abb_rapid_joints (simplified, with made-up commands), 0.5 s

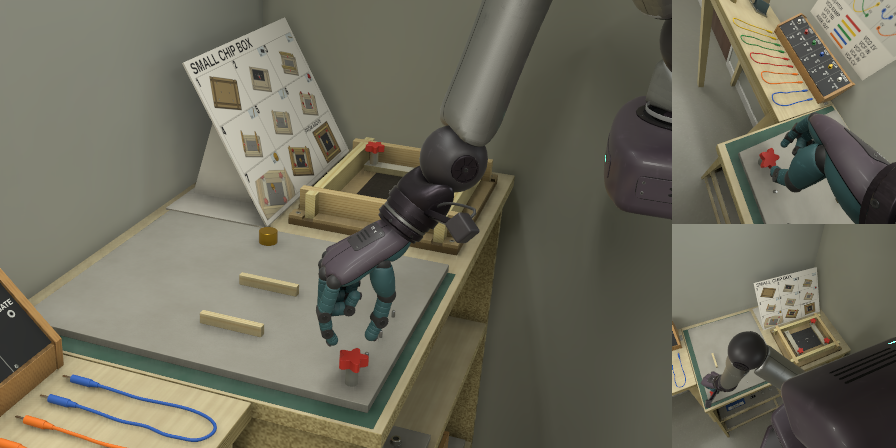R joints -51 51 -4 112 15 -20 -3, 402 354 80, 1 0 -100, 81 59 0, 19, tips 15 23 124, 15 71 125, 6 44 74, -10 40 66, -21 39 60. Torso joints 843. Base. Camera 134 1230 630, 29 -87 -41, -94 -34 4
MoveAbsJ [-50.5,50.5,-4.1,112.1,15.3,-19.6,-3.1], v10, fine, tool0;
g_MoveTo 19.3;
Set_thumb [14.9,22.8,124.2];
Set_index [15.2,70.8,125.4];
Set_middle [6.1,43.5,74.3];
Set_ring [-9.9,40.0,66.2];
Set_little [-21.3,38.9,59.6];
Set_torso [843.0];
Set_base [0.0,0.0,0.0];

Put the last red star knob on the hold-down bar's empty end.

MoveAbsJ [-49.9,53.3,-3.4,111.1,14.9,-21.2,-2.6], v30, fine, tool0;
Set_thumb [15.3,23.3,124.0];
Set_index [15.1,70.9,125.5];
Set_middle [6.1,43.6,74.6];
Set_ring [-10.0,40.1,66.8];
Set_little [-20.6,38.9,59.6];
Set_base [-0.1,0.0,0.0];
